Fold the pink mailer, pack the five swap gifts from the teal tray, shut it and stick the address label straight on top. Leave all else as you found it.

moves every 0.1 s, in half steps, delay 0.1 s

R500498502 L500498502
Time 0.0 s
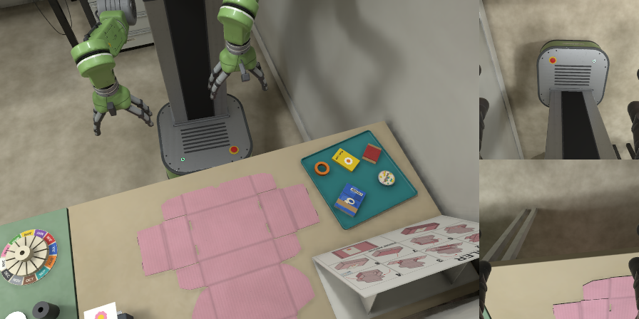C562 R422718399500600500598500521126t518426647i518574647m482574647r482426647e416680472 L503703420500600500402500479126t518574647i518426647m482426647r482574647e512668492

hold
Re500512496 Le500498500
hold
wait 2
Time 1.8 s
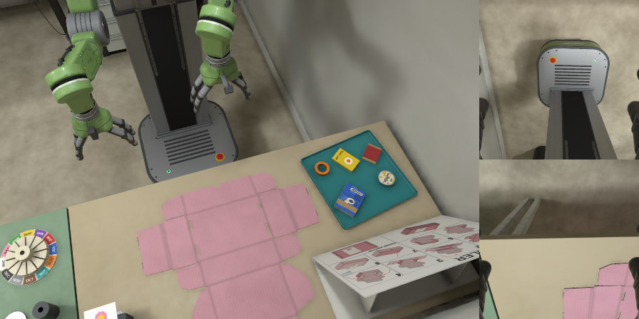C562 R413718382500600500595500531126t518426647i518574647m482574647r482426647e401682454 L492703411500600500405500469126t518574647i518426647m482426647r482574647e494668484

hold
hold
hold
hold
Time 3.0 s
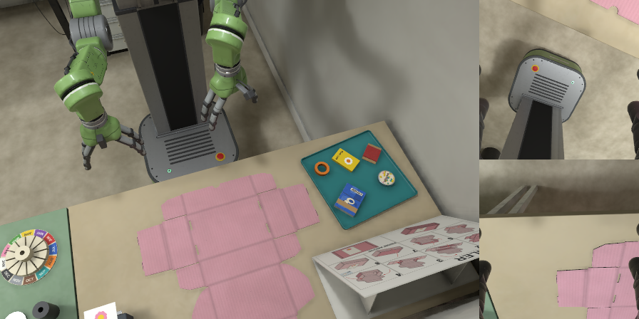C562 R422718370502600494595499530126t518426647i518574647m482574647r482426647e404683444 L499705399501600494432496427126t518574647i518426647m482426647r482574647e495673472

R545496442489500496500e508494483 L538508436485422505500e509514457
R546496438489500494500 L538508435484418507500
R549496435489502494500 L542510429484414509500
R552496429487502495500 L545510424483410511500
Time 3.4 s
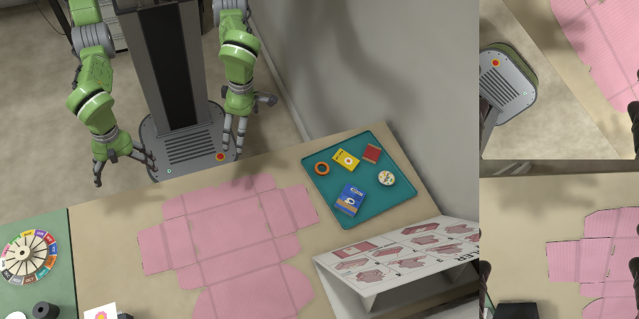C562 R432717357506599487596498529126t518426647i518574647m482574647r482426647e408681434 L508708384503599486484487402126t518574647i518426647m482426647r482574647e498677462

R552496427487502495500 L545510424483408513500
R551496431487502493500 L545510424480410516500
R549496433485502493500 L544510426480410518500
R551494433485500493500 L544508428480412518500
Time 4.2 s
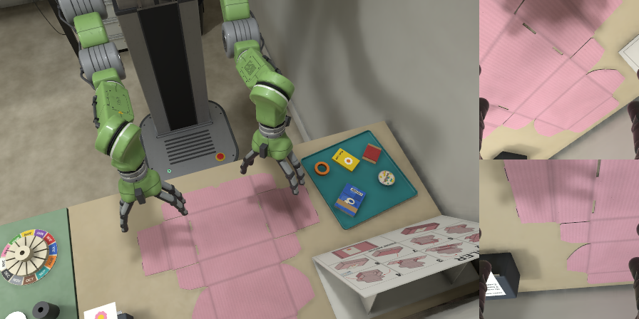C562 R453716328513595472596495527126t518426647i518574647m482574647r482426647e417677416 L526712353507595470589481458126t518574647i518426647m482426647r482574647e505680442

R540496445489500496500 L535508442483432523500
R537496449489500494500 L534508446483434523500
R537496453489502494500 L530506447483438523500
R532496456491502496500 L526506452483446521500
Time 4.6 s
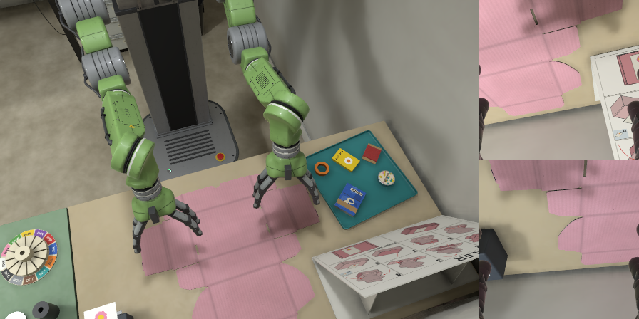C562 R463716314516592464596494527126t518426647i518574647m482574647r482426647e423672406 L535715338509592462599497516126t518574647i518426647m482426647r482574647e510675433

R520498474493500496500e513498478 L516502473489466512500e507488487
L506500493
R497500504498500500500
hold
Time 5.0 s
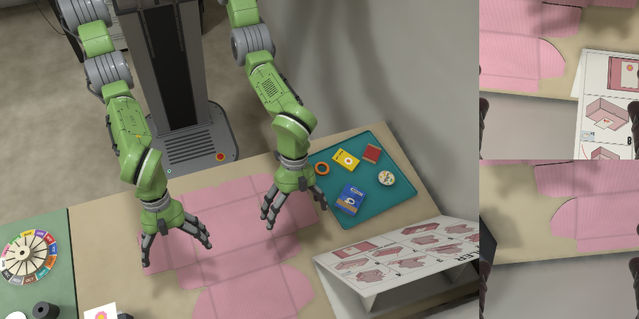C562 R467716309517591461596493527126t518426647i518574647m482574647r482426647e425672404 L538716332510591459593506536126t518574647i518426647m482426647r482574647e511674431

hold
hold
hold
R498498502 L497500504
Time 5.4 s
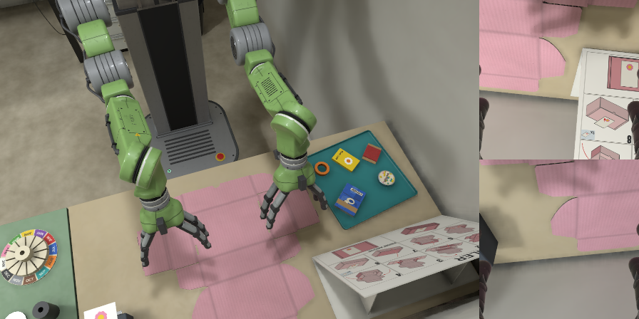C562 R467716309517590461596493526126t518426647i518574647m482574647r482426647e425672404 L538715332510591459593506535126t518574647i518426647m482426647r482574647e511674431

L497498504
hold
hold
hold
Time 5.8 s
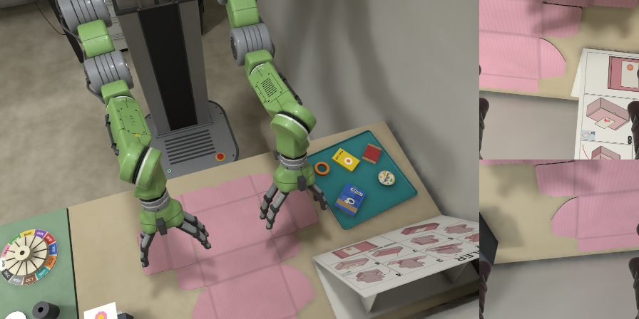C562 R467716309517590461596493526126t518426647i518574647m482574647r482426647e425672404 L538716332510591459593506535126t518574647i518426647m482426647r482574647e511674432

R499502504 L500502502
R499514504e501512496 L500514502e503510496
R500528502e501528496 L499528504e500526498
R498542502e501542494 L499542504e503544496
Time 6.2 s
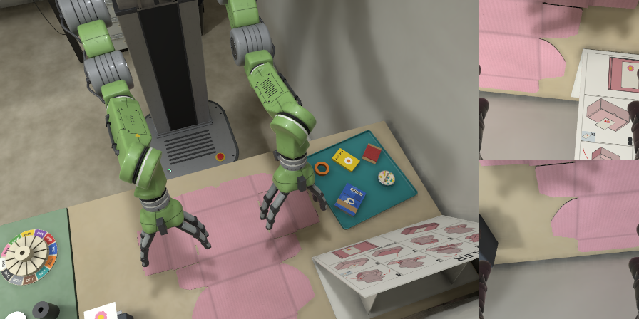C562 R467718309517590461596494526126t518426647i518574647m482574647r482426647e425675404 L538718332510591459593506535126t518574647i518426647m482426647r482574647e511677432

R498550502e501548496 L500550502e503548496
R500558502e500550498 L500558500e501548496
R500552502e501546496 L500552502e501546496
R500544502e501542496 L497544504e501544496
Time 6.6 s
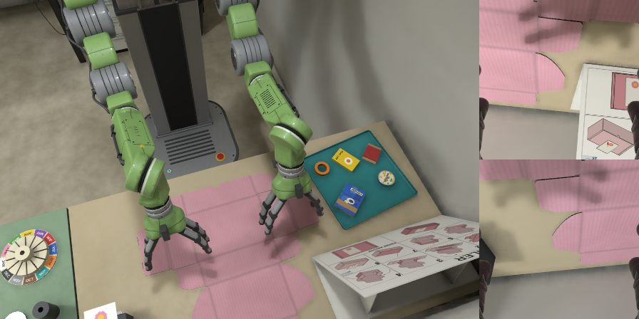C562 R466728309517590461596494526126t518426647i518574647m482574647r482426647e425683404 L538728332510591459593506535126t518574647i518426647m482426647r482574647e511685432

R499542504e501542496 L497540504e501542496
R499542504e501542496 L500542502e503542496
R498540502e501542496 L500542502e503542496
R498534502e501540494 L500534502e503540495
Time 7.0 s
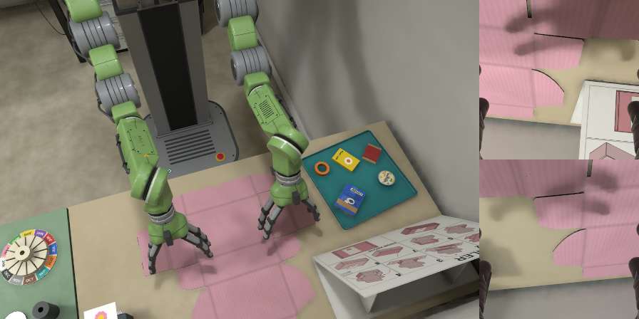C562 R467738309517590461596493526126t518426647i518574647m482574647r482426647e425693404 L538738332510591459593506535126t518574647i518426647m482426647r482574647e511695432

R500518502e501528494 L500518502e503526495
R500504502 L500504502
hold
hold
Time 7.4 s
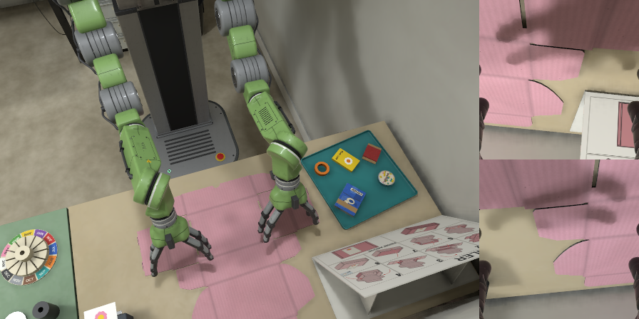C562 R467743309517590461596494526126t518426647i518574647m482574647r482426647e425700404 L538743332510591459593506535126t518574647i518426647m482426647r482574647e511702432

hold
hold
R503522484 L504520482500500502500
R507542469 L509540467
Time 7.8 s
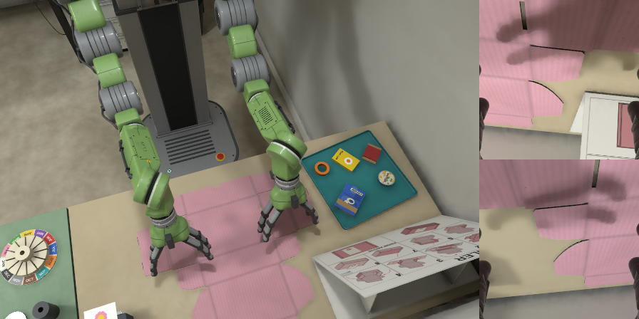C562 R466743309517590461596493526126t518426647i518574647m482574647r482426647e425699404 L538743332510591459593506535126t518574647i518426647m482426647r482574647e511702432

R507546469 L509546469
R504540480 L507540479
R502530492 L502530492
R500518502 L500518502
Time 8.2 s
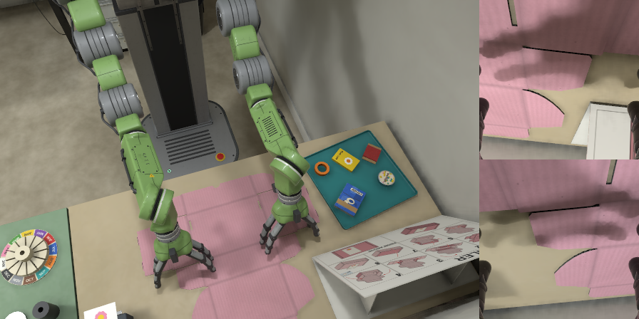C562 R468754303517591461596494526126t518426647i518574647m482574647r482426647e427695399 L540753325509591459593507535126t518574647i518426647m482426647r482574647e512697426

R497508514 L495508513
R494502519 L494502519
R495502515 L495500515
hold
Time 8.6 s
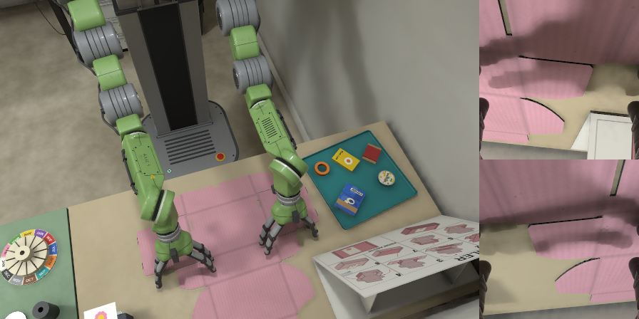C562 R467755305517590460596494527126t518426646i518574647m482574647r482426647e426698401 L539755328509591459593507535126t518574647i518426647m482426647r482574647e512700429

hold
hold
B499500500
B492500500
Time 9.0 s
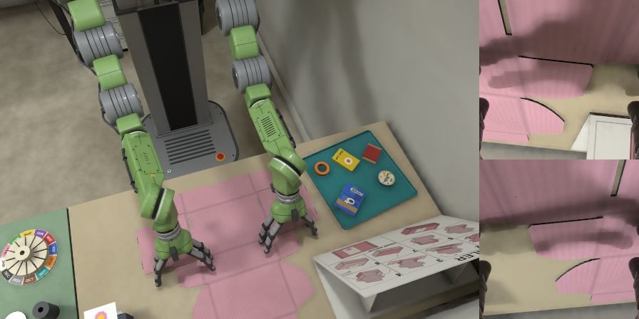C562 R467755305516590461596494526126t518425646i518574647m482574647r482426647e426698401 L539755328509591459593507535126t518574647i518426647m482426647r482574647e512700429

Rt501501501 B481500499
Rt502502501 B476500499
L495498513498500502500 B483500499
Lt502498501
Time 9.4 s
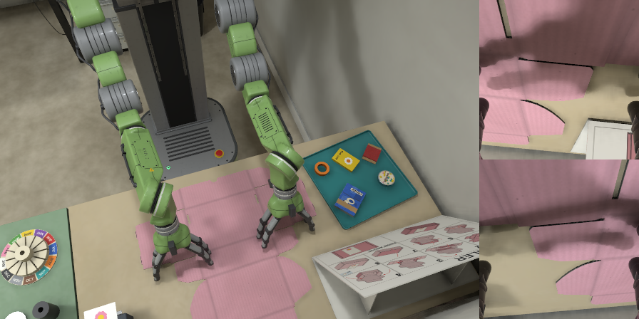C562 R465755312516590461596494527126t518426647i518574647m482574647r482426647e423699409 L536755335509591459593506535126t518575646i518426647m482426647r482574647e509701436

Lt501499500
Rt500499500
Lt499500500
Rt499501500
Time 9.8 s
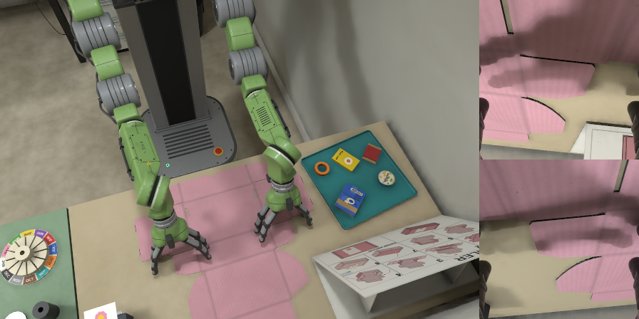C562 R465755311516591461596494526126t519424646i518574647m482574647r482426647e424698408 L536755334509591459593507535126t519576646i518426647m482426647r482574647e509700436

Rt499503501
R499500506501500496500 Lt500498501
Lt501498501
R500500502t501503501
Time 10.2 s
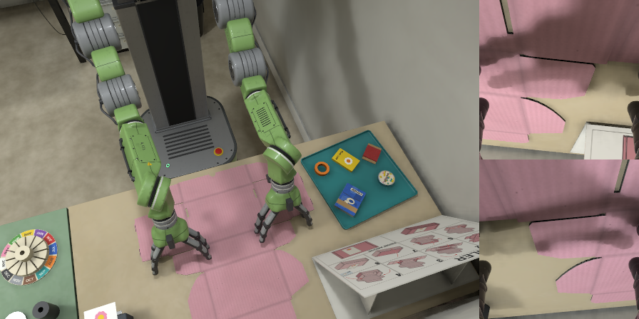C562 R465755312516590461596494526126t518425646i518574647m482574647r482426647e423698408 L536755335509590458593507535126t518575646i518426647m482426647r482574647e509700436

R500500502500500500500 L500500502500500500500t501498501
R493500515 L493500515
R484500536t501503501 L482500535
R474500556 L474500554
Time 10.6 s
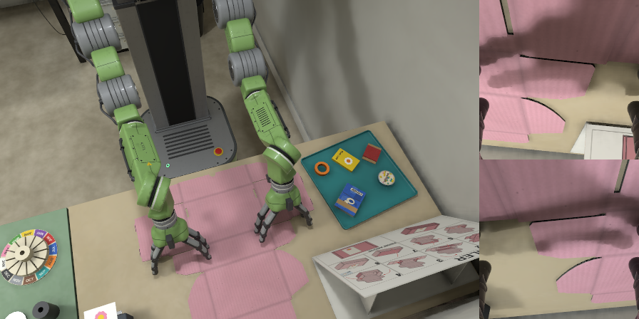C562 R464755314516591461596494526126t518426647i518574647m482574647r482426647e422701411 L535755337509590458594506535126t518574647i518426647m482426647r482574647e508703439

R468500567t501502500 L468500565
R467500571 L465500570
R467502569t501501500 L467500569
R468502567t501500500 L468500567
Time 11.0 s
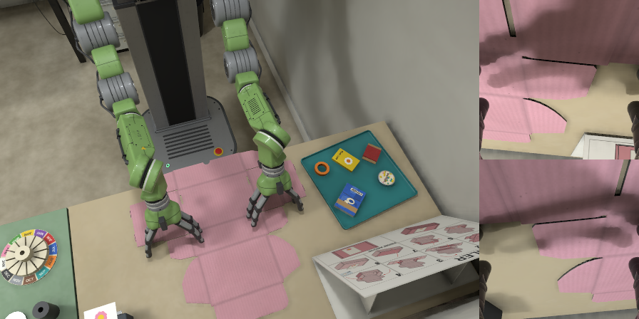C562 R457755327517590460596494526126t518428647i518574647m482574647r482426647e416712424 L528755351509590458594506535126t518574647i518426647m482426647r482574647e503714452

R468502567 L468502565t500499500
R471502559t501499500 L472502557
R478502546 L478500545
R493486515 L480484528502506500500
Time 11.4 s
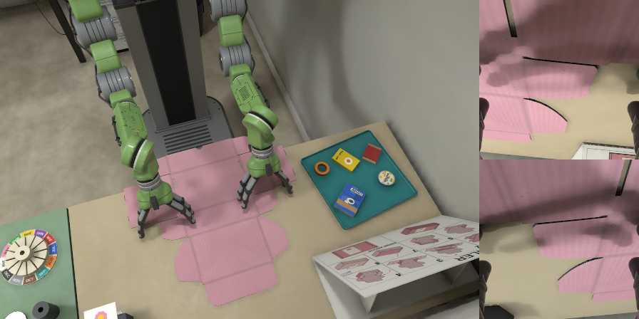C562 R451755339517590460596494526126t519427647i518574647m482574647r482426647e412716433 L523755362509590458594506535126t518573647i518426647m482426647r482574647e500718461

R509464477 L478456516504514499500t501500499
R496456473506500499500t500499500 L457456518508534491500t500501499
R462468498512498500500t499499500 L428482530513560484500
R435482507518496504500 L407502542518576481500t500501500
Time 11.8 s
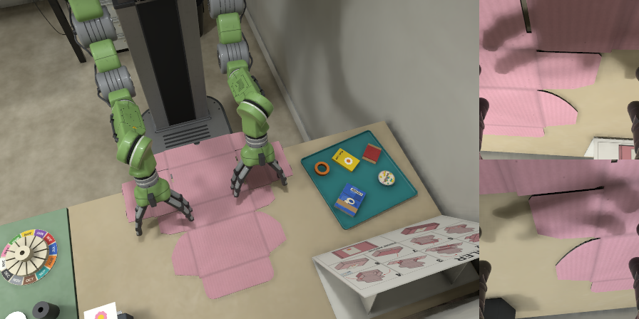C562 R450749338517592463596493526126t519426647i518574647m482574647r482426647e411714430 L515749367506592460599501517126t519573646i518426647m482426647r482574647e497718464

R430496494522496504500 L402506547519580479500
R432504476523496505500 L403508545519580479500
R431512469523496505500 L401510543519582479500
R431514469525496505500 L402510541518582481500
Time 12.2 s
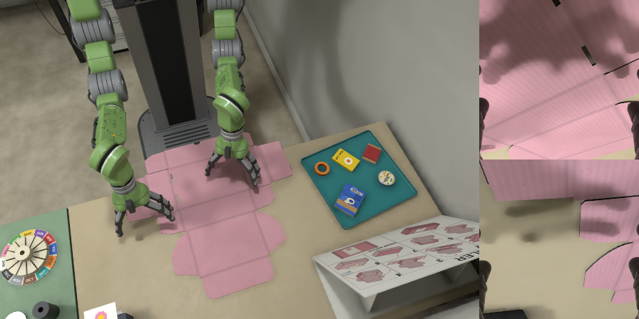C562 R435749335515597479596492528126t518426647i518574647m482574647r482426647e408707420 L494750377500596471590487459126t519574646i518426647m482426647r482574647e492718467

R430514471525496505500 L403508543518580481500
R428512473523496505500 L403508545519580479500
R430512475523496507500 L403508545519580479500
R449506481517496506500 L428506534513558486500
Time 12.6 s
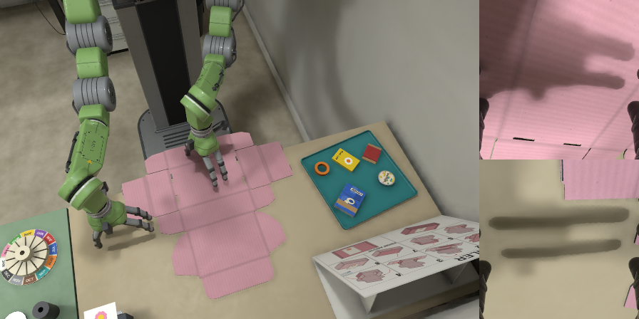C562 R421752330512599495595490529126t518426647i518574647m482574647r482426647e404700409 L476753385501599483555485418126t519574646i518426647m482426647r482574647e487716468

R477500493 L468502516507526495500
L497500505502506500500
hold
hold
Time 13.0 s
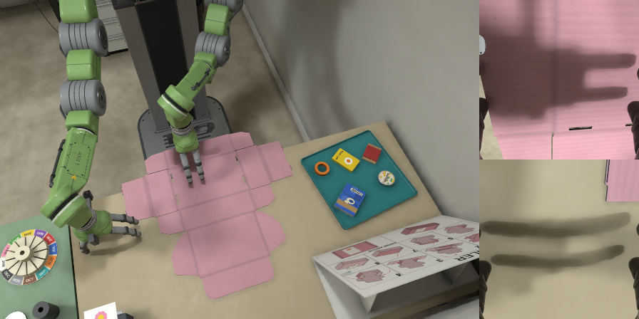C562 R414753327510599504595489530126t518426647i518574647m482574647r482426647e402694402 L466754389504599489530488405126t519574646i518426647m482426647r482574647e483714468

hold
hold
R502498502
R504496503
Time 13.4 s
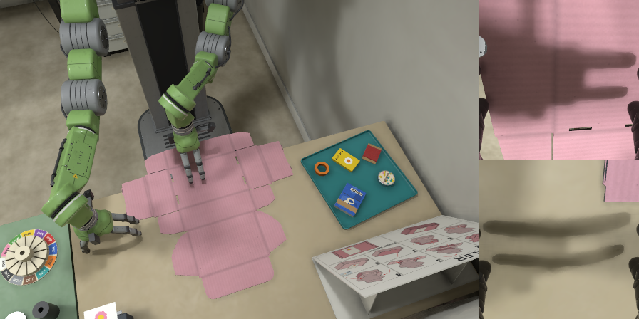C562 R414753327510599503595490530126t518426647i518574647m482574647r482426647e402694403 L466754389504599488530488405126t519574646i518426647m482426647r482574647e483714468

hold
hold
L502498502
Lt500505498i500500499m500500499r500505498
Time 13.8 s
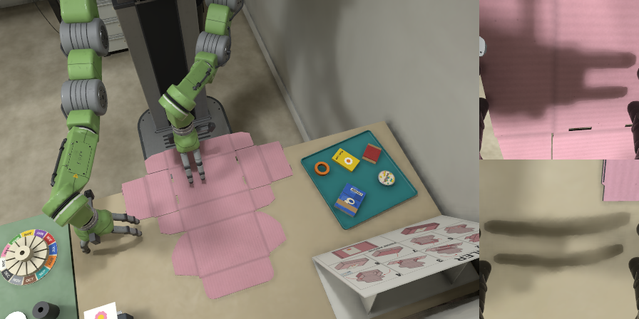C562 R415753327510599503595490530126t518426647i518574647m482574647r482426647e403694403 L466754389504599488530488405126t519574646i518426647m482426647r482574647e483714468

Li500509503m500509503
Li500515505m500515505
Lt500502499i500515504m500515504r500502499
Li500516503m500516503
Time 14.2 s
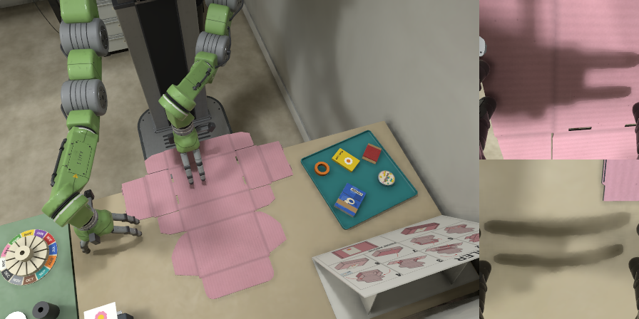C562 R415753327510599503595490530126t518426647i518574647m482574647r482426647e403694403 L466754389504599488530488405126t519578645i518435650m482435650r482578645e483714468

Li500516503m500516503
Li500516502m500516502
Li500516501m500516501
Li500516500m500516500
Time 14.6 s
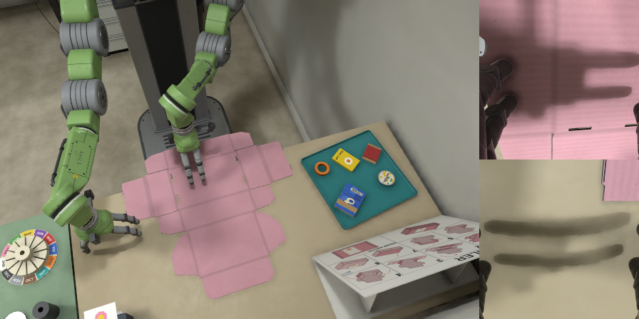C562 R415753327510599503595490530126t518426647i518574647m482574647r482426647e403694403 L466753389504599488530488405109t519579644i518454653m482454653r482579644e483714468

Li500516499m500516499
Li500515499m500515499
Li500515498m500515498
Lt500501500i500515497m500515497
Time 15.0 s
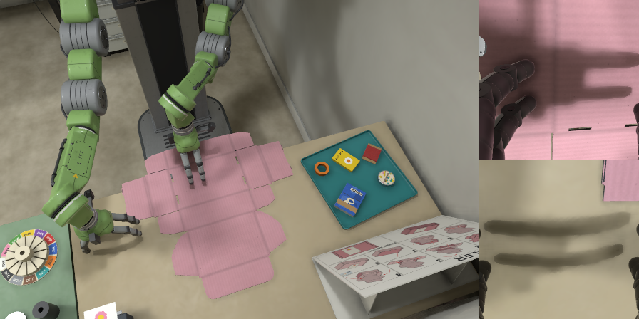C562 R415753327510599503595490530126t518426647i518574647m482574647r482426647e403694403 L466753389504599488530488405090t519579644i518473652m482473652r482579644e483714468

Rt500501499i500509496m500500499r500500499 Li500515496m500515496
Rt500506501i500515492m500492502r500508502 Lt500502500i500515496m500515496
Rt500524507i500514493m500485505r500515505 Lt500502499i500514495m500514495
Rt500524506i500514491m500485504r500515504 Lt500502499i500511495m500511495
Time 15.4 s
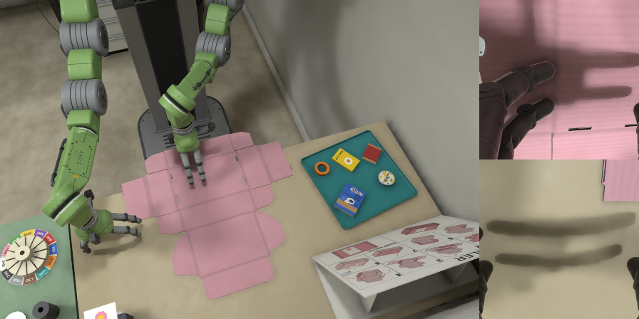C562 R415753327510599503595490530126t518434649i518586641m482567648r482433648e403694403 L466753389504599488530488405073t519581644i518492647m482492647r482579644e483714468

Rt500525505i500513491m500484504r500516504 Lt500502499i500507496m500507496
Rt500527501i500513490m500484502r500516502 Li500505496m500505496
Rt500526500m500484502r500516502 Li500504496m500504496
Rt500527497i500506496m500484501r500516501 Li500504496m500504496
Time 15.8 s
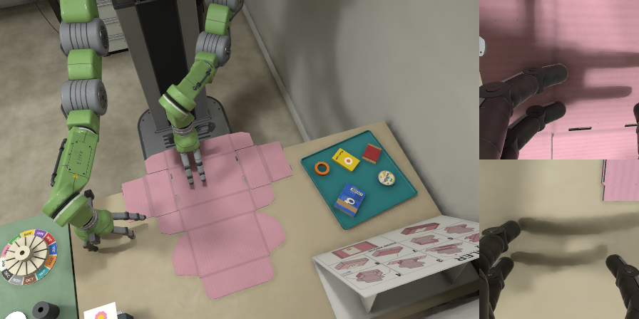C562 R415753327510599503595490530115t518469653i518600631m482548652r482452652e403694403 L466753389504599488530488405067t519584643i518500642m482501642r482579644e483714468

Rt500527493m500484500r500516500 Li500504496m500504496
Rt500527490i500502498m500484499r500516499 Li500503496m500503496
Rt500526487m500485499r500515499 Li500503497m500503497
Rt500523484m500485498r500515498
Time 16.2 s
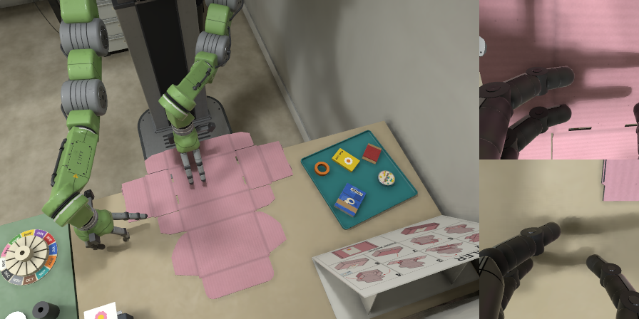C562 R415753327510599503595490530084t518502643i518603629m482529652r482471652e403694403 L466754389504599488530488405062t519583643i518505637m482505637r482579644e483714468

Rt500517485m500485497r500515497 Lt500499500i500501499m500501499
Rt500511485m500485496r500515496 L502502502t500499501
R502498502t500506491m500485495r500515495 L504516501t500498501
Rm500486495r500514495 L506528499t500497501
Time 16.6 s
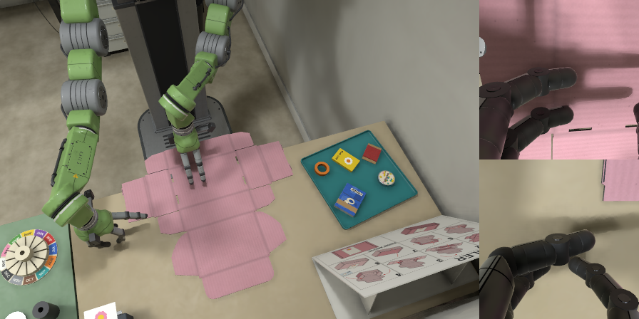C562 R415753327510599503595490530067t518521625i518604628m482512648r482488648e403694403 L467755389504599489530488405060t519582644i518506636m482506636r482579644e484715468

Rt500501497m500488494r500514494 L506532499
R504498501m500491495r500513494 L506528501
Rt500500498m500491495r500513493 L504524503
R504500503t500500497m500491495r500513493 L502518502496500499500
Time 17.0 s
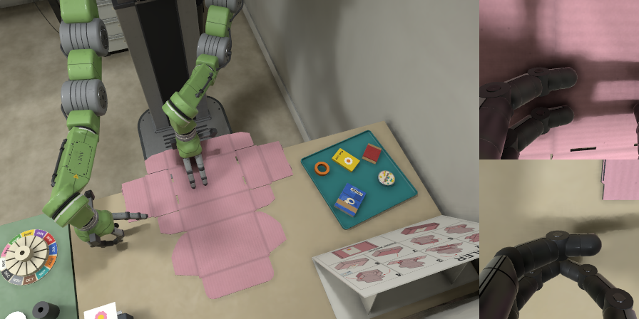C562 R415753327510599503595490530066t518522622i518604628m482507645r482495645e403694402 L467760389504599488530488406057t519580644i518506635m482506635r482579644e484716469

Rt500499498m500490495r500513493 L501520504489500496500t500501500i500498502m500498502
Rt500499498r500513493 L501522504481500494500t499499501i500496504m500496504
R502500498t500499498m500490495 L502522502473500490500t499497502i500495505m500494505r500498501
R504502499t500500497 L504522503471500490500t499498501i500494505r500497501
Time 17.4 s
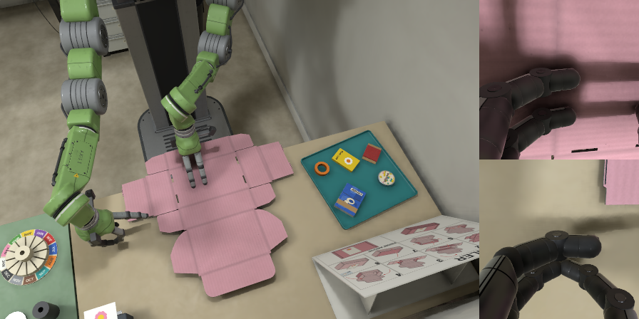C562 R415753327510599503595490530067t518521619i518604628m482507645r482496645e403693402 L467762389509596473530472409057t518580644i518507634m482507634r482580644e485720476

Rt500501496r500513493 L504524501469500490500i500493506m500493506r500496502
Rt500501496m500489494 L504524501469500490500t500501500i500492506m500492506
R502498498t500501496 L504524501469500490500
R510502500500500498500 L504524499471500490500
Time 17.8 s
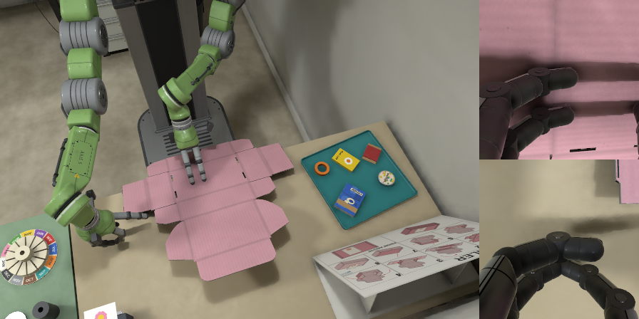C562 R416753327510599503595490530066t518522615i518604628m482507645r482496644e403693402 L467763388515587453527451417058t518581644i518506635m482506635r482579645e487724485

R533506509501500494500t500500498 L505524497473500490500t501498500i500499501m500499501r500501500
R559510519504500489500t500500498r500513493 L505522497477500493500t501499498r500501499
R579512523505500487500m500488494 Lt501500497m500498502r500501499
R586512526505500487500 L505512495498500500500i500495504m500496505
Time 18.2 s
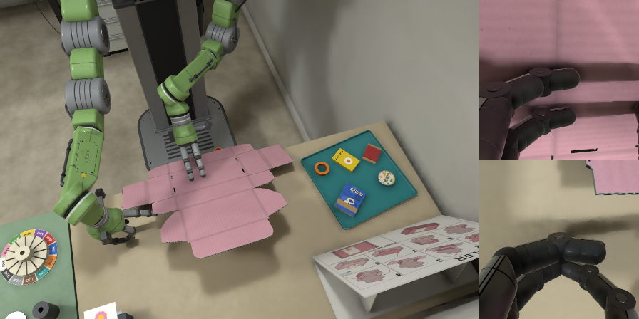C562 R425755330516599505594484530066t518522612i518604628m482507645r482496644e405695403 L467765388520575437524434429057t519581643i518508634m482508634r482581644e490726495

R581510525502500488500 Lt500499500i500493506m500495505r500498501
R569506523502500488500i500498502 Lt499491505i500492506m500494505r500496502
R550492516506500483500i500495505 L505510495504500499500
R529484510507500477500 L505510497506500499500
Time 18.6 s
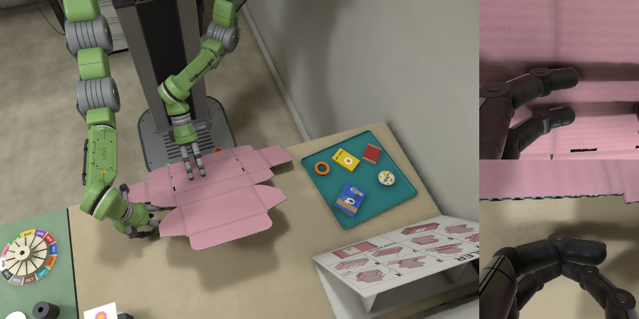C562 R441756335524597508592475529065t518522611i518603628m482507644r482496644e410697406 L468765388520574436523433430056t519579643i518507635m482507635r482580644e491727496

R514490501506498479500i500496504 L505510497516500503500t500498502i500498501m500498501r500499501
R508502493506500483500i500501499 L502510498525500507500t500494503i500499501m500498501
R506504491505500487500i500507494 L502508498529500508500t499490505i500498502m500498502r500498502
R506502493502500490500i500510491 L502506498529500508500m500497503
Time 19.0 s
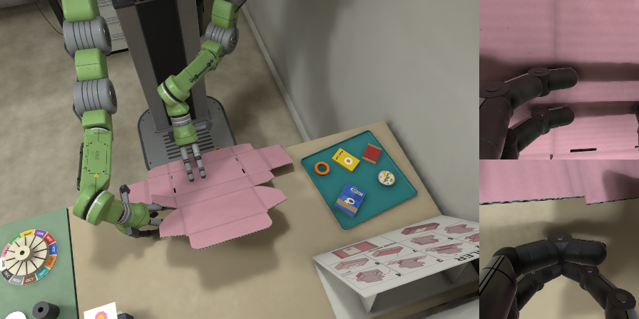C562 R444756335537592512588461528057t518522611i518595635m482507644r482496644e408697404 L467764388518580442525440424056t519579644i518506635m482506635r482580644e489726493

R505498495501496494500 L504508501531500508500t499489505i500497503m500497503r500497502
R503496496498490498500t500500501 L504510501533500509500t499491504i500499501
R505496497498484500500i500508492 L504512499536500512500
R505498495498480502500t500500501i500508493 L504514499542502513500
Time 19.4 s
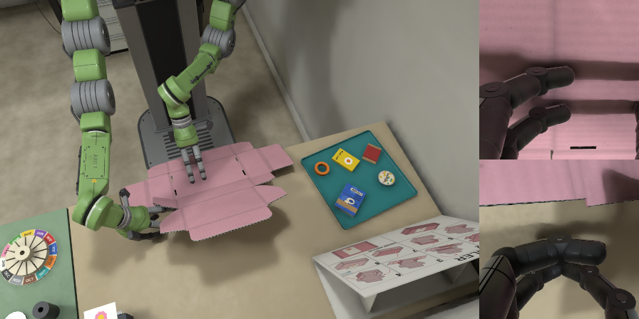C562 R445756334538591514586459531059t518522612i518597634m482507644r482496644e408694401 L467762388515588454528452417058t518578645i518504638m482503638r482580645e487724487

R506498493494478507500t500500501 L504516499544502513500
R506494493489474512500t500500502i500512489 L504516499546502514500
R505492497487472514500i500512490 L502516500544502513500
R508490502486470518500t500500502i500508493 L502514500538500512500
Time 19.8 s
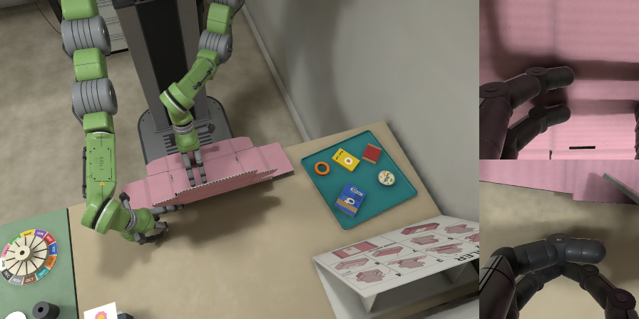C562 R446756332529595515583468546058t518522614i518596635m482507644r482496644e411690398 L467761388508596474530473409057t518577646i518504638m482504638r482579645e485721477

R519488516488468520500i500505496 L504514503527500508500t500508496i500502498m500502498r500501499
R528486530487468522500t500500498 Lt501512493i500503497m500503497r500505496
R536488542485470521500t500500497 Lt501514492m500504497r500505496
R539498549486472519500 Lt501510494m500501500r500504497
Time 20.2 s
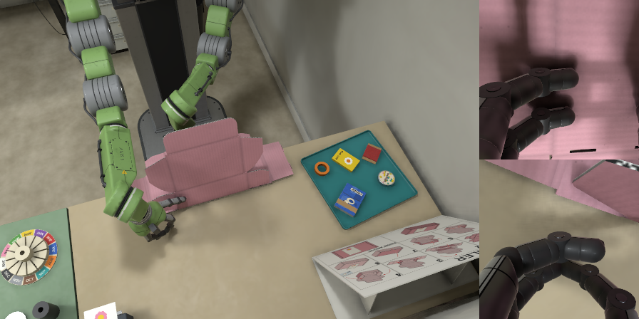C562 R449754335512599509575485564059t518522614i518597634m482507644r482496644e417691402 L467761389505599485531484406062t518586641i518508634m482508633r482582643e484718470

R534516552486480518500t500500498i500505495 Lt501500500i500497503m500498503r500499500
R522526550489486514500i500505495 L502510502t500492505i500495505m500496505r500494504
R511526537494492509500
R503514515497496505500
